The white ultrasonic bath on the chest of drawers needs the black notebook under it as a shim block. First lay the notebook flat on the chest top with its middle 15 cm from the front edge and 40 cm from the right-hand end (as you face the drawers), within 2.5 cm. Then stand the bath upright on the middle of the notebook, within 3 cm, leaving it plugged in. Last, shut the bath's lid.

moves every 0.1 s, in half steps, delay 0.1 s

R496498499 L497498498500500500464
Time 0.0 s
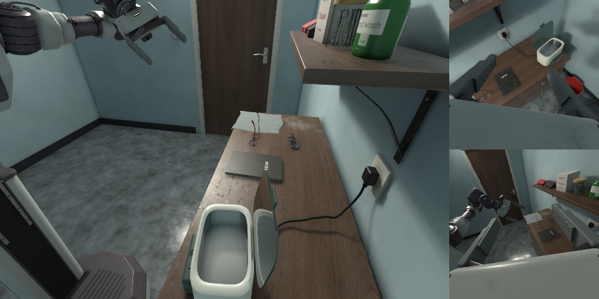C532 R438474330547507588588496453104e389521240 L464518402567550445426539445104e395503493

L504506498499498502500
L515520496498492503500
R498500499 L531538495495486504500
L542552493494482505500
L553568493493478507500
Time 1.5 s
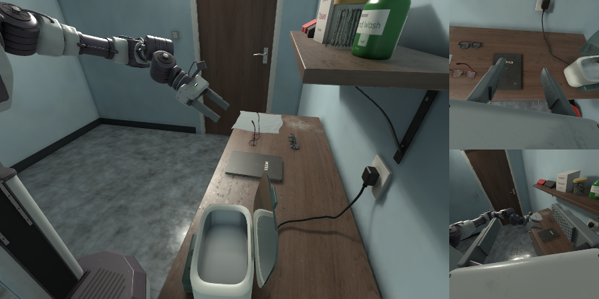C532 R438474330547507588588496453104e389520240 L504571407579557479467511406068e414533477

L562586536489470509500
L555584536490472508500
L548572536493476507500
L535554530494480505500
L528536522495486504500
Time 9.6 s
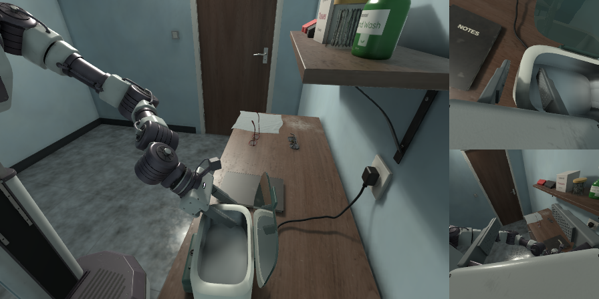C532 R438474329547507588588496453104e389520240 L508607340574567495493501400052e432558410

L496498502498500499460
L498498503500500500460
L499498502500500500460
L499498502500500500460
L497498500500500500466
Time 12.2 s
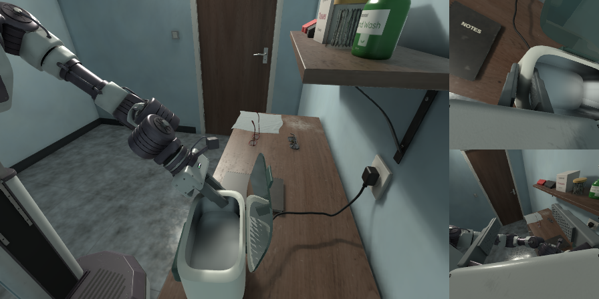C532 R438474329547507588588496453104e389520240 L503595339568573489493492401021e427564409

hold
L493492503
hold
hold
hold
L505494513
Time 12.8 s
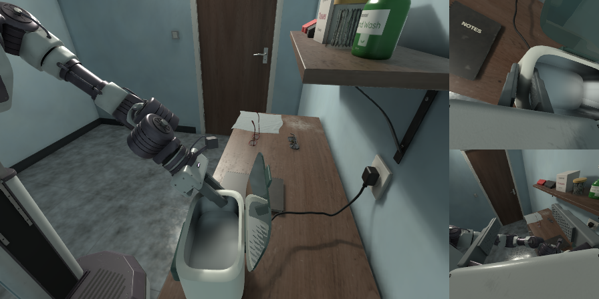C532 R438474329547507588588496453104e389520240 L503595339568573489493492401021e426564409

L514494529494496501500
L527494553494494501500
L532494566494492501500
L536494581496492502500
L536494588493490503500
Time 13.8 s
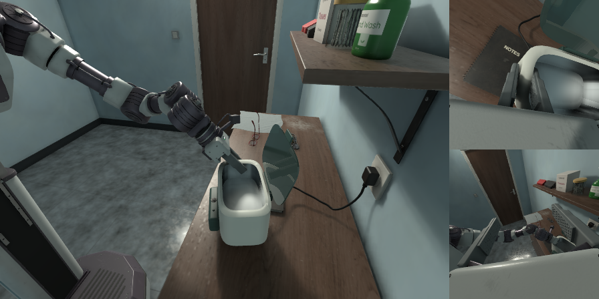C532 R438474329547507588588496453104e389520240 L518596376566575496505491401021e426563426

L525496598494492501500e497490539
L524494592496492499500e500486539
L523494589496492499500e501484537
L518496576496492499500e503486531
L514500564e502486526
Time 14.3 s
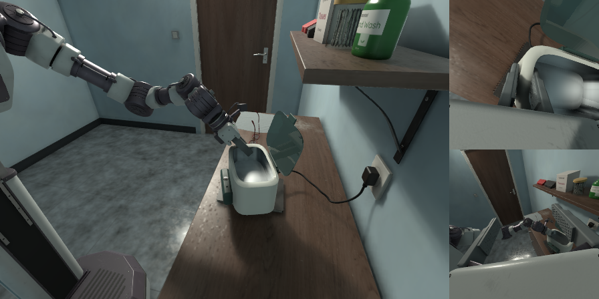C532 R438474330547507588588496453104e389520240 L524597399565576500511491401021e425561436

L507508539e500492517
L503514524496498499500e498496510
L498518510e498500503
L497520505e497502500
L496520499
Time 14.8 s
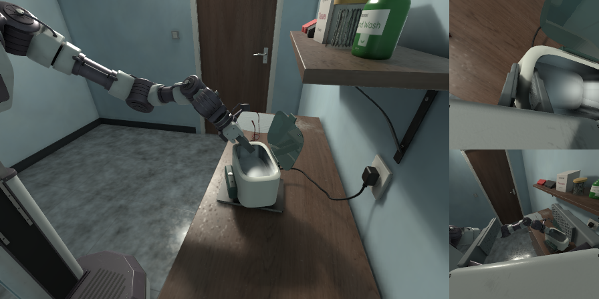C532 R438474329547507588588496453104e389520240 L526602405565576501513491401021e424560440

L494518498
L496506499
L496500499
hold
hold
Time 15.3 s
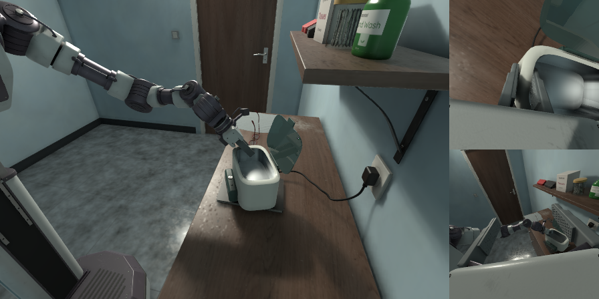C532 R438474329547507588588496453104e389520240 L526604405565576501512491401021e423561440

hold
L496504499500500500529
hold
hold
hold
hold
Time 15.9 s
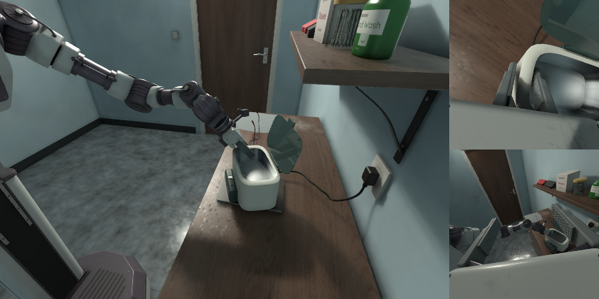C532 R438474329547507588588496453104e389521240 L526605405565576502512491401038e423561440

L497496500
hold
hold
L496490499
L491474499
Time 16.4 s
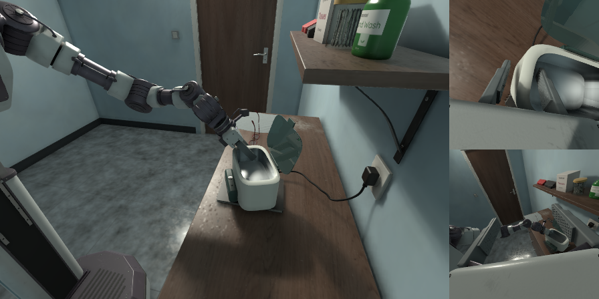C532 R438474329547507588588496453104e389520240 L526605405565576501513491401050e423561440

L487456498
L484440499500502500500
L484432501500506497500
L488426506502514494500
L490434510503516492500
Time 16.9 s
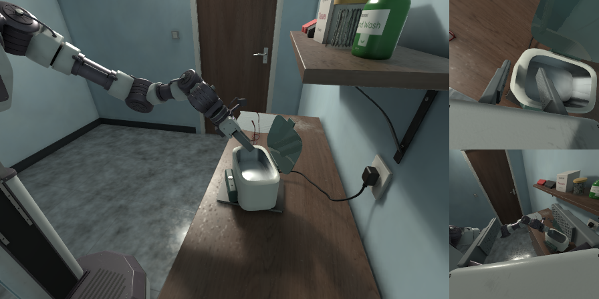C532 R438474329547507588588496453104e389520240 L523593405567575499510490401050e424560441

L493446510502516494500e505490506
L494468505502510497500
L497484500501506498500
L498494499
hold
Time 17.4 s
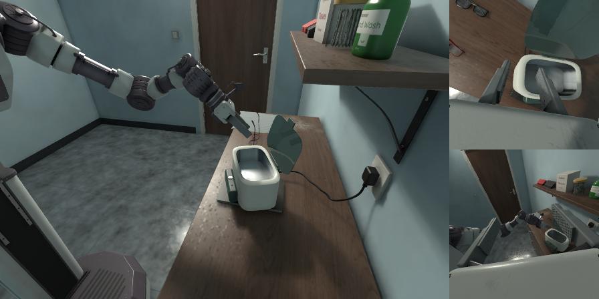C532 R438474330547507588588496453104e389520240 L522584406569572494500492400050e424559442

hold
L504492508501504496460
L515486518503510492460
L527478531505516486460
L538472536505522482460
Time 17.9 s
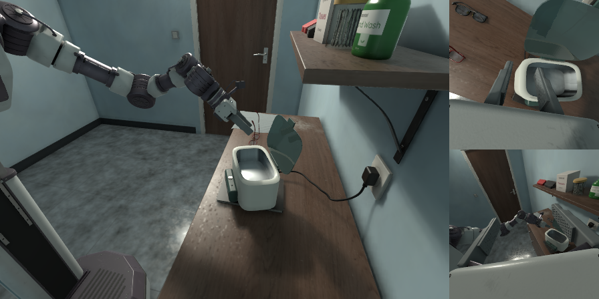C532 R438474329547507588588496453104e389520240 L526581409572569491493494400033e424557446

L556470542505528479467
L572472540504530481500
L588478532501528484500
L595486518501526488500
L589492501500520493500
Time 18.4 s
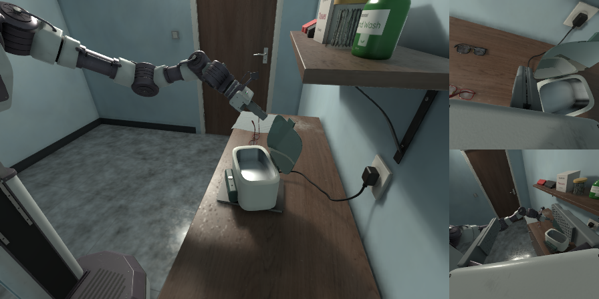C532 R438474330547507588588496453104e389520240 L545577417577559475470499405000e429546450

L577496488499514494500
L556500466500508497500
L540500450
L519500448
L501498457501500498500
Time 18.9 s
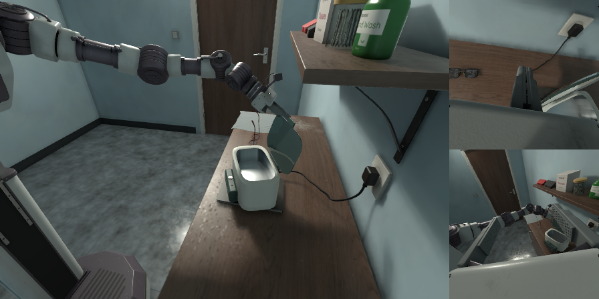C532 R438474330547507588588496453104e389520240 L559577410576557469463500407000e442532434

L472494473
L448488483e464564538
L430484492e454568548
L421484491e454560546
L419486487
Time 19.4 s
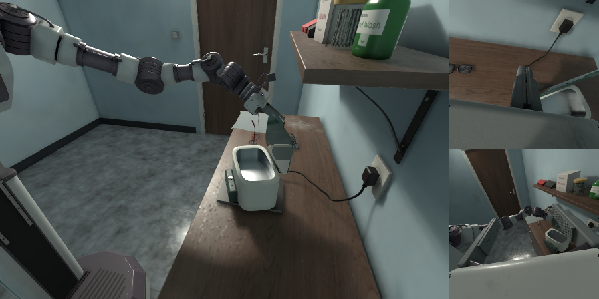C532 R438474330547507588588496453104e389520240 L548574406577557470463501407000e433546443

L417492486
L417502486
L417510486
L421522487500500503500
L429530487501498506500
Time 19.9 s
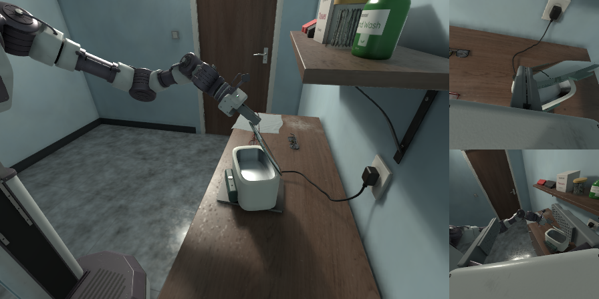C532 R438474330547507588588496453104e389520240 L528576402576557470463501407000e421555453

L441540486501494508500e474530499
L450546485503492509500e481530489
L460544484503492509500e488524486
L469534488503494509500e494516488
L480520493
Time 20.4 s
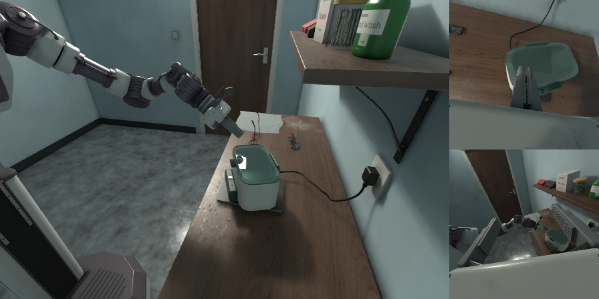C532 R438474329547507588588496453104e389520240 L517586399574563476469500405000e415562452

hold
L497500500
hold
hold
hold
hold
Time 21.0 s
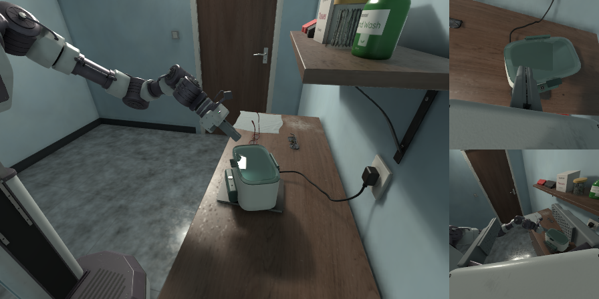C532 R438474329547507588588496453104e389521240 L516587398573564476469500405000e415562452

L498498499
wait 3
L493480500500500500540
L489462505500500500540
L485442519500500500540
L480436535500500500540
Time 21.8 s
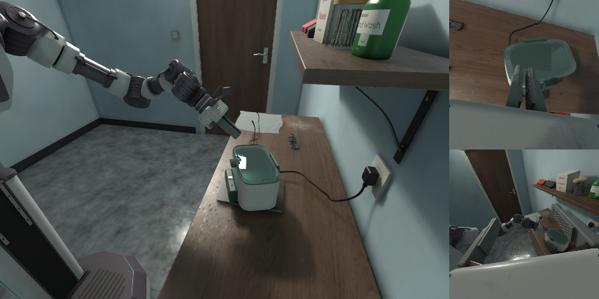C532 R438474329547507588588496453104e389520240 L514581399573564476469500405017e417560453

L480436557500498500540
L481444577500500500540
L483448588500500500540e487446567
L482454585500500500540e482444568
L486464566500500500540e484448555
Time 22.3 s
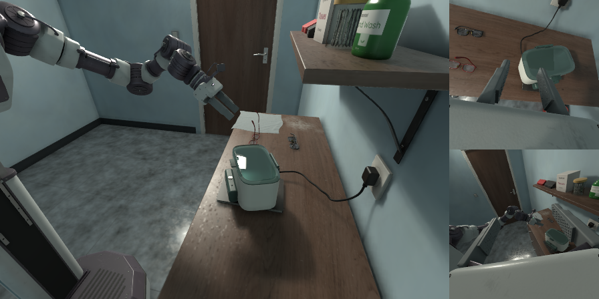C532 R438474330547507588588496453104e389521240 L510568417573564477470500405062e414548467

L490478542499500502540e488460538
L495486521500500500533e495474521
hold
hold
hold
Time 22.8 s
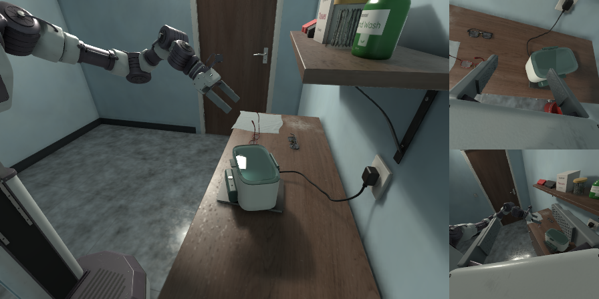C532 R438474330547507588588496453104e389521240 L509565423573564476469500405104e412543473

L496498499
hold
hold
hold
hold
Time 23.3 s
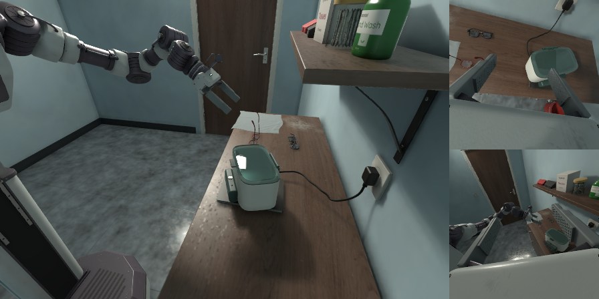C532 R438474330547507588588496453104e389520240 L509565423573564476469500405104e412543473

hold
hold
hold
hold
hold
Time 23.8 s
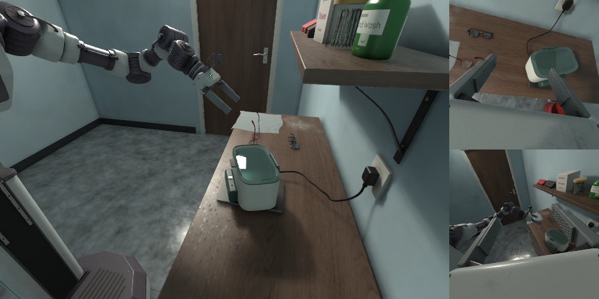C532 R438474330547507588588496453104e389521240 L509565423573564476469500405104e412543473

done
